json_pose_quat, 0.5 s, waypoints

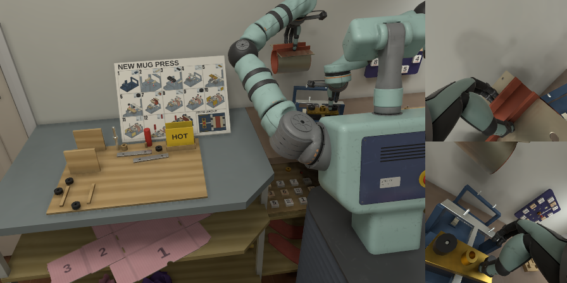R 452 -28 137, 12 -8 -99, 82 -55 14, 42, tips 13 10 105, 17 64 105, 3 65 105. L 628 82 302, 0 0 -100, -100 0 0, 46, tips 13 -8 104, 18 -66 105, 3 -67 105. Base. Camera -576 515 688, 84 -9 -54, -12 -99 -3
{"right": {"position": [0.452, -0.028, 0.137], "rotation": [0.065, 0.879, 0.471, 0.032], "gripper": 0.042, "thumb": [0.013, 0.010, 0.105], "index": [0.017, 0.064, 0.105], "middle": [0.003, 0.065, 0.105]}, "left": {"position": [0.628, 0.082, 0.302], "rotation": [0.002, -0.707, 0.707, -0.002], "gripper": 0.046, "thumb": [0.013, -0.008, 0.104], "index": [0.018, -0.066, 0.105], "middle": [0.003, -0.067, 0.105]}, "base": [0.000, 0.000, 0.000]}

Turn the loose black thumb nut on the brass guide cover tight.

{"right": {"position": [0.454, -0.058, 0.140], "rotation": [0.061, 0.857, 0.510, 0.036], "gripper": 0.038, "thumb": [0.013, 0.014, 0.105], "middle": [0.003, 0.066, 0.105]}, "left": {"position": [0.630, 0.079, 0.302], "rotation": [0.002, -0.706, 0.708, 0.000], "gripper": 0.031, "thumb": [0.015, -0.026, 0.102], "index": [0.018, -0.055, 0.104], "middle": [0.003, -0.061, 0.104]}}
